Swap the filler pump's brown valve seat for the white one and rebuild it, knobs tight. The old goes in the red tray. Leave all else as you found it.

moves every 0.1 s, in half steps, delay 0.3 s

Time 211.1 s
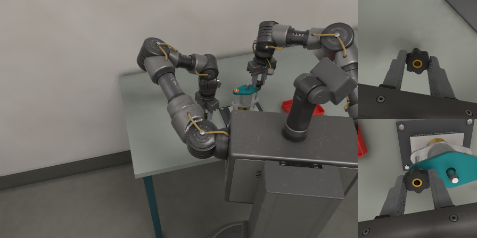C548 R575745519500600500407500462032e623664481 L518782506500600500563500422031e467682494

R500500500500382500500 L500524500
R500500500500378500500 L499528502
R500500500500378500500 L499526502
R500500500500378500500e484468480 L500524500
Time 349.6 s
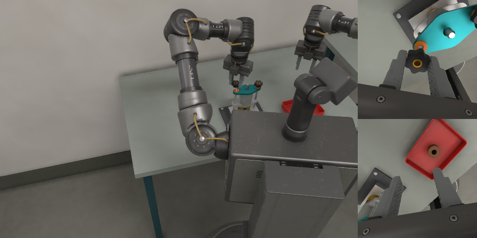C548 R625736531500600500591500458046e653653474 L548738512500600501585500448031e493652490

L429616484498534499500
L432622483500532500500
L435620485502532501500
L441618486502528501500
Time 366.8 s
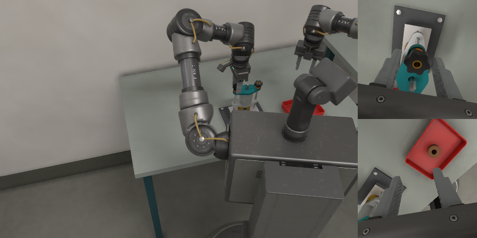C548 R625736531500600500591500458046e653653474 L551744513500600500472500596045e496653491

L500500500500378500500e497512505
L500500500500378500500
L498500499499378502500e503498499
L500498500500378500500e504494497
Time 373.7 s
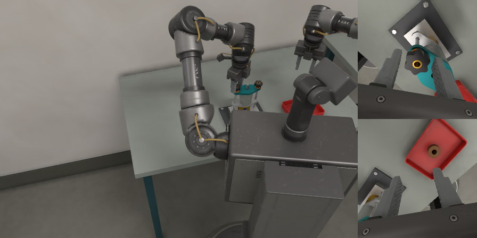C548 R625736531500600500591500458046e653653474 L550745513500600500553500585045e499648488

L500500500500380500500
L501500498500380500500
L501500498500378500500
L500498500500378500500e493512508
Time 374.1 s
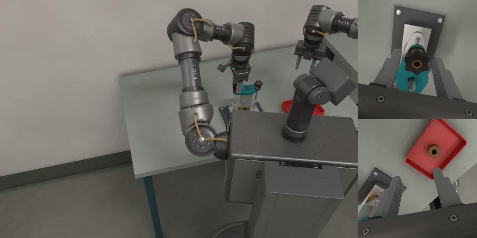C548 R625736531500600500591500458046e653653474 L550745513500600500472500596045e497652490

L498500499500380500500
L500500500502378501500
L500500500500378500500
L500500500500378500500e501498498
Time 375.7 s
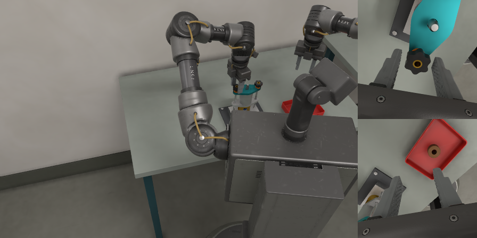C548 R625736531500600500591500458046e653653474 L550744513500600500559500419045e495657493

L501500498500484500477
L501498498
hold
hold
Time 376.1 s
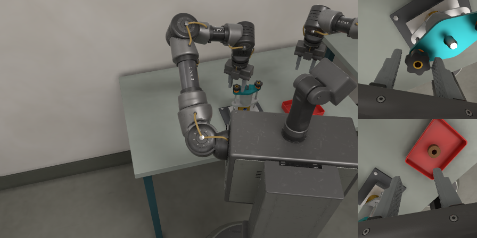C548 R625736531500600500591500458046e653653474 L550745513500600500588500453045e494658493

hold
hold
L500500500500526500500
L500500500500570500500
L500500500500606500500
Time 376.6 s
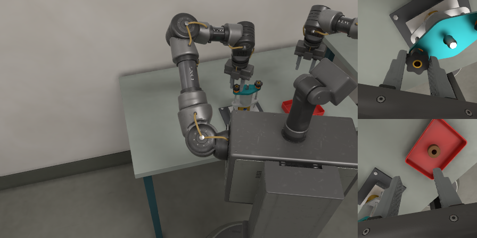C548 R625736531500600500591500458046e653653474 L550745513500600500588500452031e494658493

L500500500500620500500e505482491
L500500500500624500500
L500500500500622500500
L500500500500624500500e507482490
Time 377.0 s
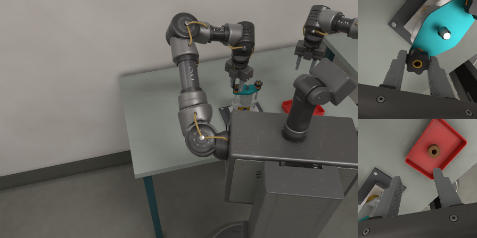C548 R625736531500600500591500458046e653653474 L550745513500600500553500415031e495657493

L500500500500622500500
L500500500500624500500
L500500500500624500500
L500500500500622500500e508482489
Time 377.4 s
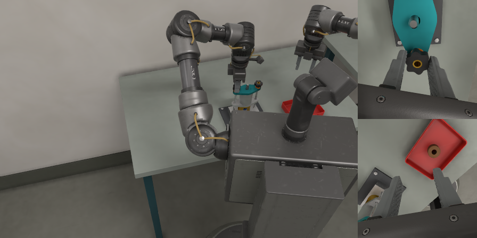C548 R625736531500600500591500458046e653653474 L550745513500600500472500404031e496653491

L500500500500620500500
L500500500500622500500
L500500500500622500500e508482489
L500500500500620500500
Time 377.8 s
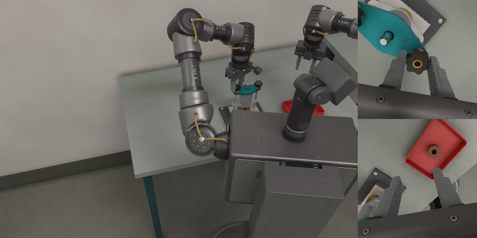C548 R625736531500600500591500458046e653653474 L550745513500600500410500457031e498650489

L500500500500622500500
L498500499500624500500e498498499
L498500499500624500500
L498500499500622500500e500500500
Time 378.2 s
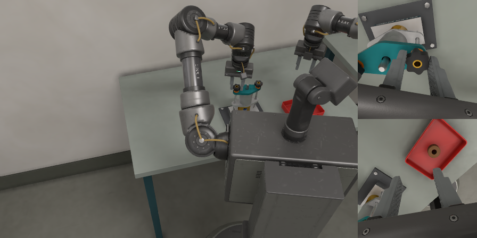C548 R625736531500600500591500458046e653653474 L551745513500600500404500528031e499648487

L498500499500622500500e499502502
L498500499500622500500
L500500500500622500500e499502502
L498500499500622500500
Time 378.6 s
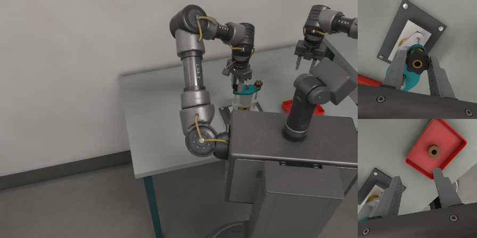C548 R625736531500600500591500458046e653653474 L551745513500600500468500595031e499647487

L500500500500624500500
L500500500500624500500
L500500500500622500500
L500500500500598500500
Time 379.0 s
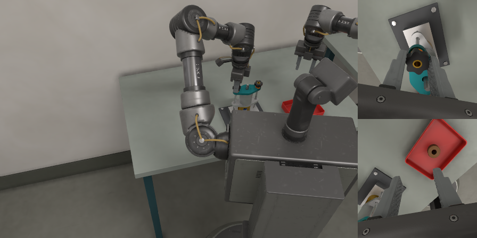C548 R625736531500600500591500458046e653653474 L551745513500600500550500587031e500646487

L500500500500552500500
hold
hold
hold
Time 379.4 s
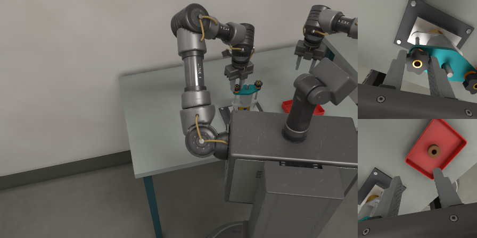C548 R625736531500600500591500458046e653653474 L551745513500600500595500531031e501644485

L500500500500500500514
hold
hold
hold
hold
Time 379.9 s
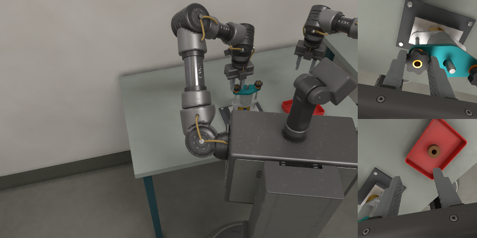C548 R625736531500600500591500458046e653653474 L551745513500600500596500528035e501644485

hold
L500500500500474500500
L500500500500430500500
L498500499500394500500
L498500499500380500500
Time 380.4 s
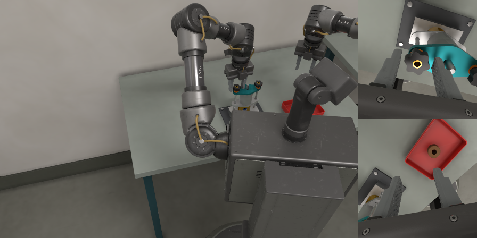C548 R625736531500600500591500458046e653653474 L551745513500600500596500529045e501645486

L500500500500378500500e491514509
L500500500500378500500
L500500500500378500500
L500500500500378500500
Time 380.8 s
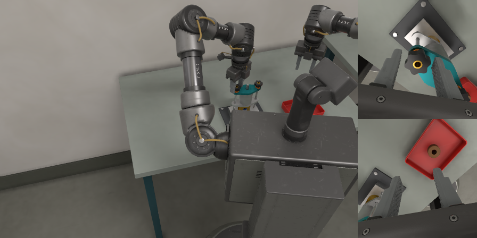C548 R625736531500600500591500458046e653653474 L550745513500600500553500585045e499648488

L500500500500378500500e493514508
L500500500500378500500
L501500498500378500500
L501500498500378500500
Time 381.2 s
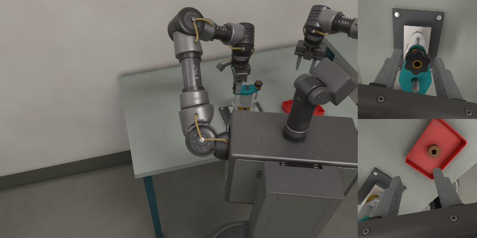C548 R625736531500600500591500458046e653653474 L550745513500600500482500598045e497651489

L498500499500380500500e493512508
L498500499500378500500
L500500500500378500500
L500500500500376500500
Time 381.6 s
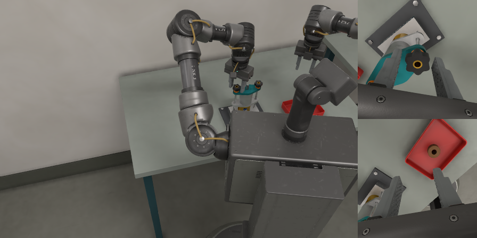C548 R625736531500600500591500458046e653653474 L551745513500600500410500543045e495655492

L500500500500378500500e499512506
L500500500500376500500e504494497
L500498500500378500500
L501498498500378500500e500502500
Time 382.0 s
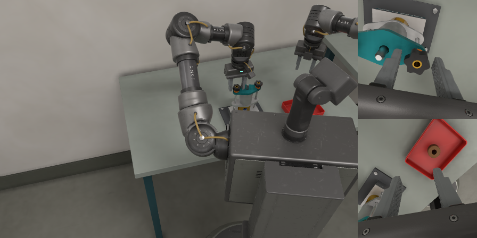C548 R625736531500600500591500458046e653653474 L550745513500600500404500471045e494657493

L500500500500378500500e501498498
L500500500500378500500e505492496
L500498500500378500500
L499500497498378499500e497510505
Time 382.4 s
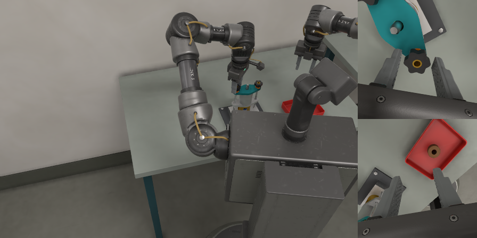C548 R625736531500600500591500458046e653653474 L550745513500600500459500409045e494658493

L500500500498378499500e500498500
L500500500500378500500e502494496
L500500500500404500500
L501500498500448500500
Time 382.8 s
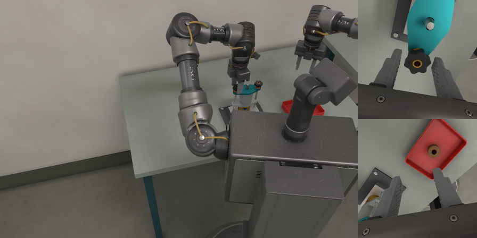C548 R625736531500600500591500458046e653653474 L550745513500600500541500409045e494658493

L500500500500484500478
hold
hold
hold
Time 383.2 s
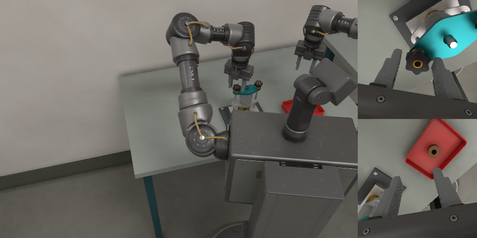C548 R625736531500600500591500458046e653653474 L551745513500600500588500453045e494658493

hold
hold
L500500500500526500500
L500500500500570500500e504486493
L500500500500606500500
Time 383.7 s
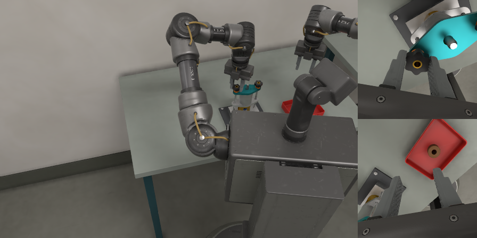C548 R625736531500600500591500458046e653653474 L550745513500600500588500452031e494658493

L500500500500620500500
L500500500500622500500e505482491
L500500500500624500500
L500500500500624500500
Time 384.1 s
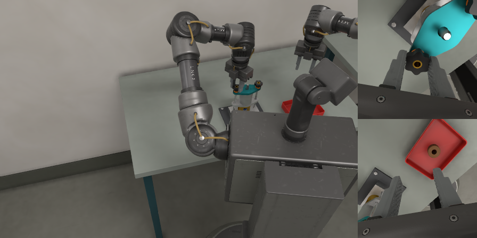C548 R625736531500600500591500458046e653653474 L550745513500600500562500422031e495656492

L500500500500622500500e506484489
L500500500500622500500
L500500500500622500500
L500500500500622500500e508482489
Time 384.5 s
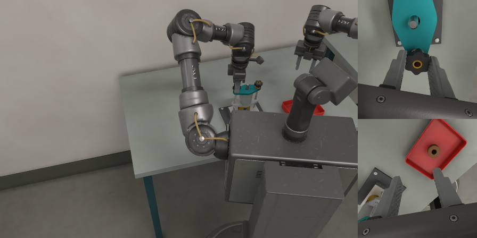C548 R625736531500600500591500458046e653653474 L550745513500600500482500402031e496653491

L500500500500622500500
L500500500500622500500
L500500500500622500500
L500500500500622500500e502494496
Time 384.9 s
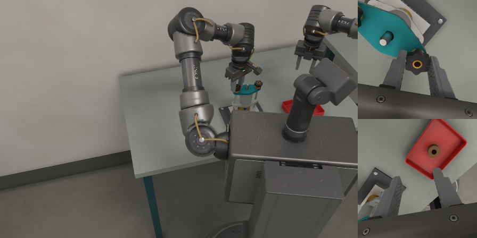C548 R625736531500600500591500458046e653653474 L550745513500600500409500458031e498649488

L500500500500622500500
L500500500500620500500
L500500500500620500500e496502503
L500500500500622500500
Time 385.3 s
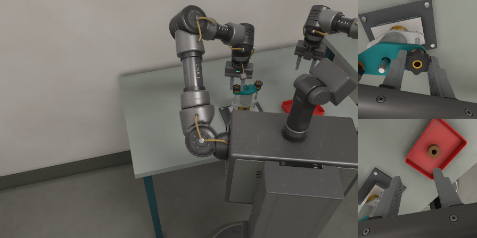C548 R625736531500600500591500458046e653653474 L551745513500600500408500540031e499647487

L500500500500622500500e498500499
L500500500500622500500e497502501
L500500500500622500500
L500500500500622500500e500500500
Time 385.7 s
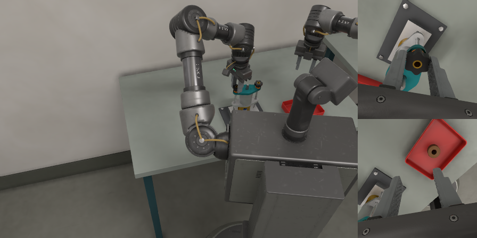C548 R625736531500600500591500458046e653653474 L551745513500600500468500595031e500647487

L500500500500624500500e497502501
L500500500500624500500
L500500500500622500500
L500500500500596500500
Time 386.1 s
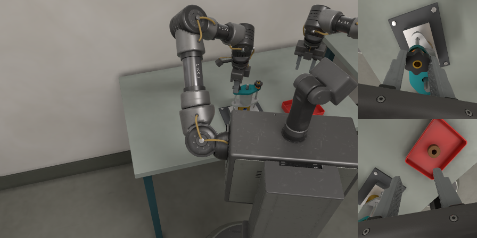C548 R625736531500600500591500458046e653653474 L551745513500600500540500592031e500647487

L500500500500550500500
L500500500500516500500
hold
hold
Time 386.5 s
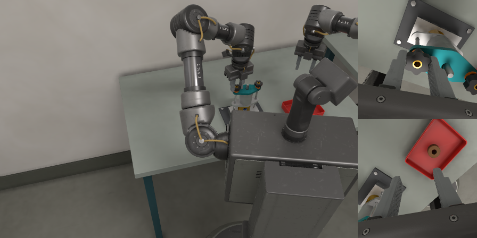C548 R625736531500600500591500458046e653653474 L551745513500600500594500535031e500646486

L500500500500500500514
hold
hold
hold
hold
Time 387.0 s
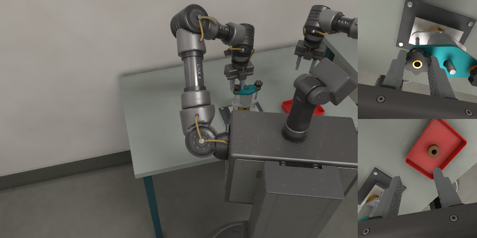C548 R625736531500600500591500458046e653653474 L551745513500600500596500528031e500646486

hold
L500498500500492500500
L500498500500452500500
L500500500500408500500
L498502499500384500500e490514510
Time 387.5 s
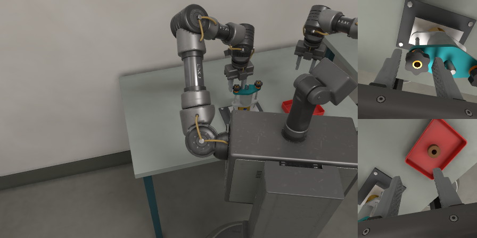C548 R625736531500600500591500458046e653653474 L550745513500600500596500528045e500646486

L498500499500380500500
L498500499500376500500
L500500500500378500500
L500500500500380500500e493514508
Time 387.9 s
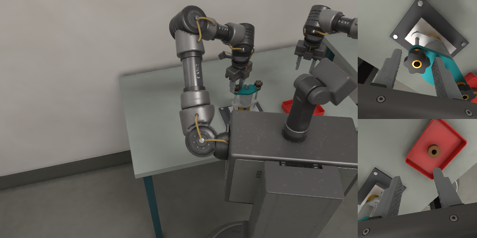C548 R625736531500600500591500458046e653653474 L550745513500600500562500579045e499648488

L500500500500380500500
L501500498500378500500
L501500498500378500500
L500500500500378500500e495514509
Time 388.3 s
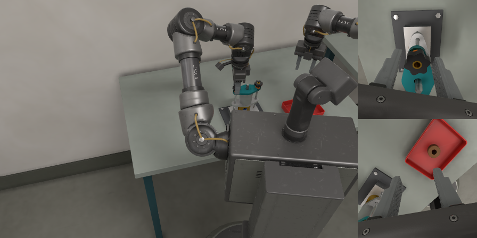C548 R625736531500600500591500458046e653653474 L550745513500600500482500598045e497652490

L500500500500378500500
L500500500500376500500
L500500500500378500500
L500500500500378500500e497512505
